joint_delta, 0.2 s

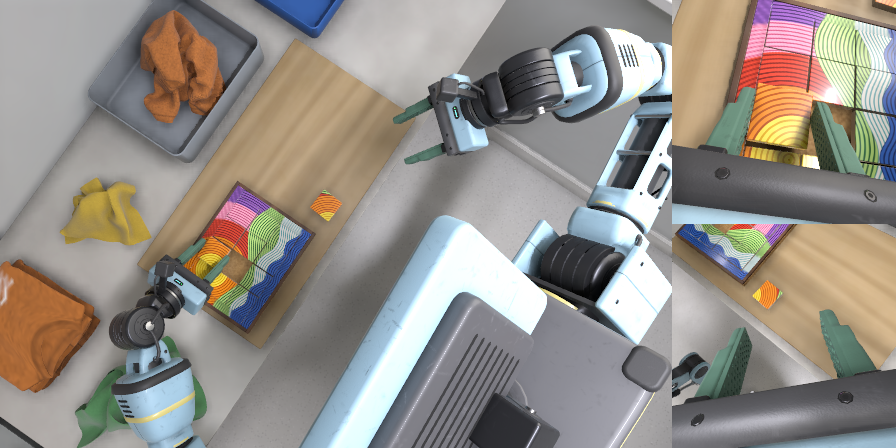R joints 153 87 -94 133 -69 63 -2, 426 -272 246, 45 54 -71, 77 -64 0, 60. L joints 105 34 -72 75 -66 65 -61, 619 96 61, 0 -75 -66, -100 0 -1, 49. Torso joints 317. Base. Camera 417 -47 993, 3 -6 -100, -82 -58 1

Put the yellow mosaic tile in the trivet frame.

L499501500499500501499496 B500500500
